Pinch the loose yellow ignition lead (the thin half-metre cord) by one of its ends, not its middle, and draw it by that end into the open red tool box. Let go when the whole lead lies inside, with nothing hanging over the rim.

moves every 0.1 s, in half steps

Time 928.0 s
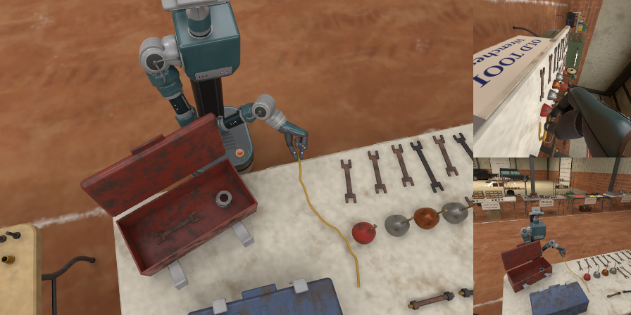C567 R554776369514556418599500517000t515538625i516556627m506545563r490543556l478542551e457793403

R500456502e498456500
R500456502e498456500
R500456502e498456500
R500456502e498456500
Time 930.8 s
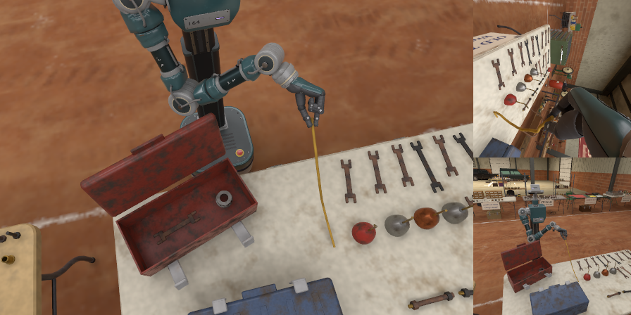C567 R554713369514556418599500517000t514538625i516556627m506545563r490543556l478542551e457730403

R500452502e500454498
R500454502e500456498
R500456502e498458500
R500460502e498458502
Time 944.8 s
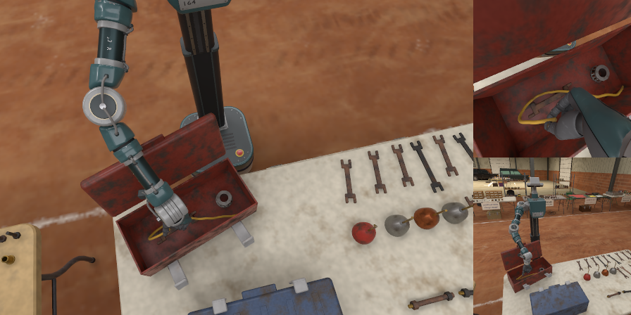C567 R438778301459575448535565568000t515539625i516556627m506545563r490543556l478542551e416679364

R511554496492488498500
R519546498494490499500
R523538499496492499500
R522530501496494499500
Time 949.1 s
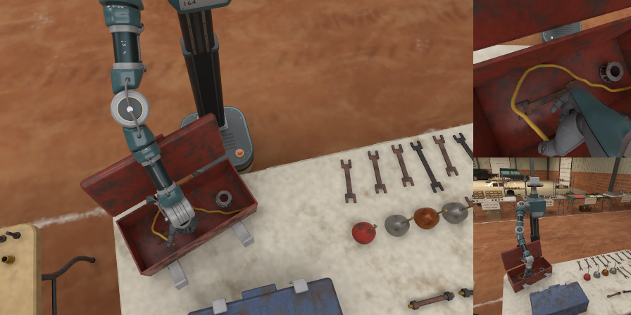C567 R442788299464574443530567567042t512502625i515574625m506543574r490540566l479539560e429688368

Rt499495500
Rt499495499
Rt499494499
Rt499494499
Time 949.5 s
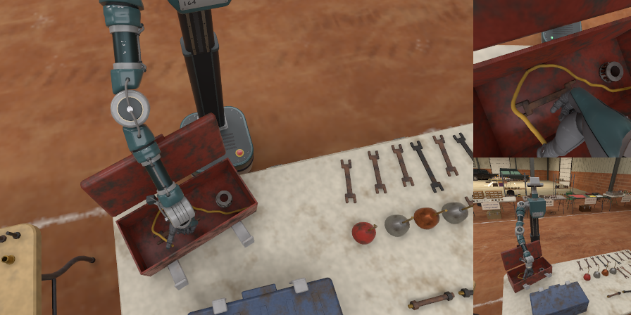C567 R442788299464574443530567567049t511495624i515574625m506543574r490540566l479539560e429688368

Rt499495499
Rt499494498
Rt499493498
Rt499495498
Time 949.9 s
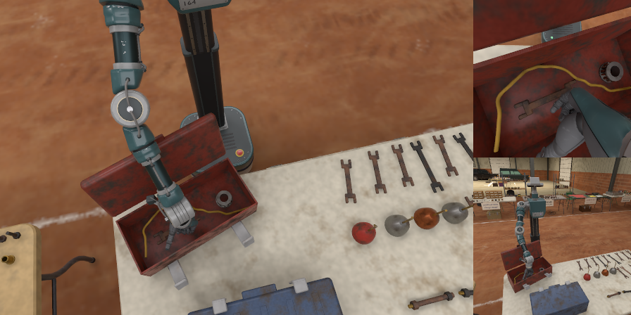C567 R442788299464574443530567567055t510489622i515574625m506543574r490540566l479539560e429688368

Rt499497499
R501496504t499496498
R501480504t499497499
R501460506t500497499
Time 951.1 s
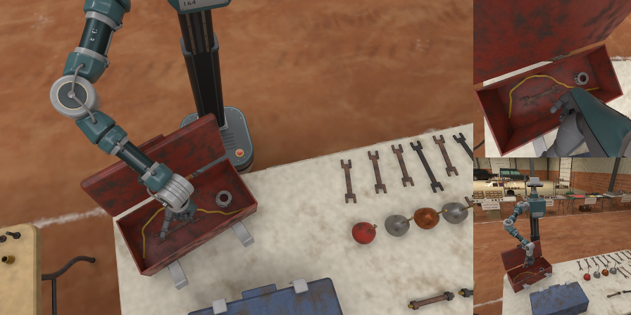C567 R446751304464573443530567567060t508484620i515574625m506543574r490540566l479539560e404663361

R525402519t500501501e483454494
R523412519e489458494
R519432516t500501500
R516452511t500497499
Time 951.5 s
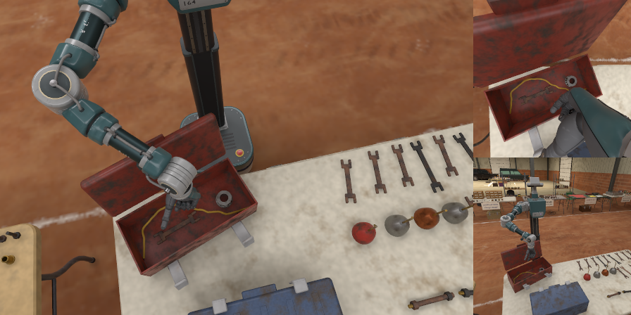C567 R450733307464573442530567567060t508484621i515574625m506543574r490540566l479539560e401655360

R509474508t500497499
R505490505t500499500
Rt500499499
R502498502
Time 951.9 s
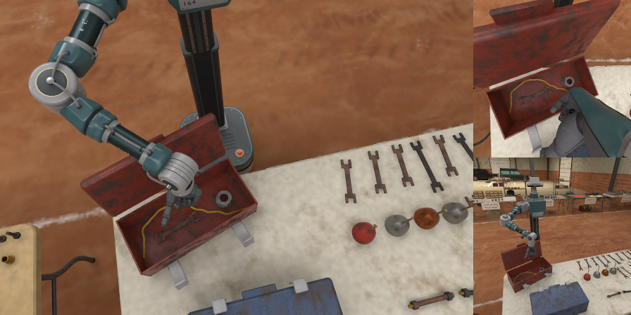C567 R451730308464574443530567567062t508482620i515574625m506543574r490540566l479539560e401653360

hold
Rt500502501
Rt501504502
R502500502
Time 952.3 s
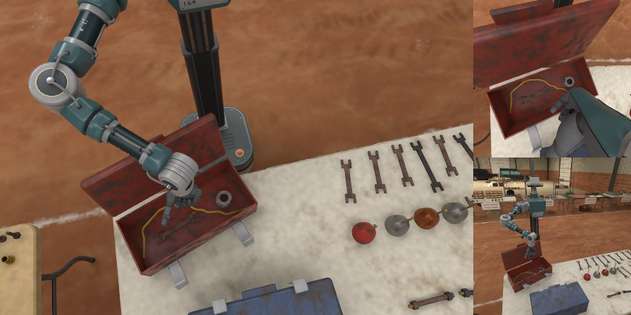C567 R451730308464574443530567567061t508483620i515574625m506543574r490540566l479539560e401653360

R502502500t501500500
Rt500498499
hold
Rt499500500
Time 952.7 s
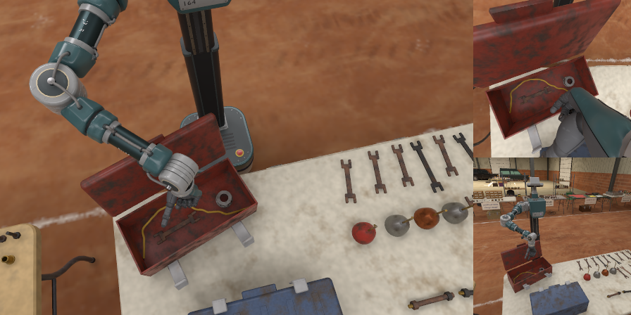C567 R451730308464574443530567567061t509483620i515574625m506543574r490540566l479539560e401654360

R501498504
hold
Rt500499500
hold
hold
Rt500498499
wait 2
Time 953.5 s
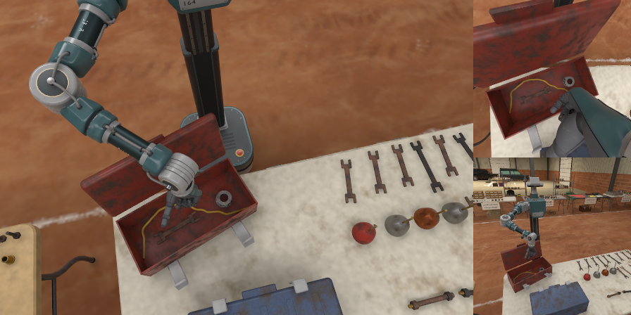C567 R451730308464574443530567567063t508481620i515574625m506543574r490540566l479539560e401653360

Rt500501500
Rt500502501
hold
hold
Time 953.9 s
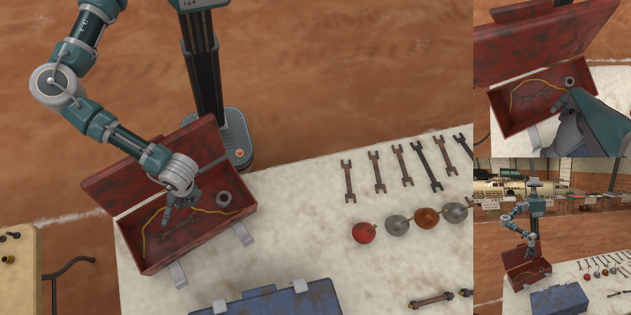C567 R451730308464574443530567567062t508482620i515574625m506543574r490540566l479539560e401653360

Rt500499499
Rt500498499
Rt500499499
Rt500502501
hold
hold
Rt500499500
hold
Rt500498499
Rt500498499
hold
Rt500501500
hold
Rt500502501
Rt500502501
hold
Rt500499500
done
